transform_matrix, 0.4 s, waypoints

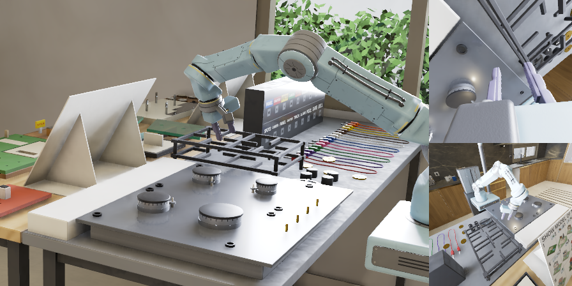R 681 -51 141, -16 -35 -92, -39 -84 38, 37. Base. Camera -160 1706 585, 43 -87 -23, -89 -45 5
matrix: 0.906 -0.394 -0.158 0.681 -0.424 -0.836 -0.348 -0.051 0.005 0.382 -0.924 0.141; gripper: 0.037
base: 0.000 0.000 0.000

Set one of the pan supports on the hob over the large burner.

matrix: 0.715 -0.699 -0.012 0.710 -0.699 -0.715 -0.013 -0.212 0.001 0.018 -1.000 0.123; gripper: 0.040
